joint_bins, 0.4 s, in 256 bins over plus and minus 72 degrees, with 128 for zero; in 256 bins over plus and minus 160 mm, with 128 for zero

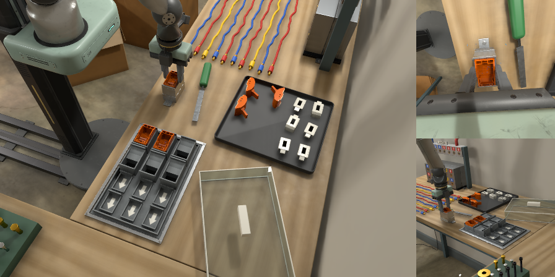R joints 36 31 39 129 -38 31 -58, 428 -19 72, 1 0 -100, 100 0 1, 36. Torso joints 574. Base. Camera 774 -690 814, -19 54 -82, 94 35 2

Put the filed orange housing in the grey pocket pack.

133 124 134 127 134 133 123 71 128 128 128 128
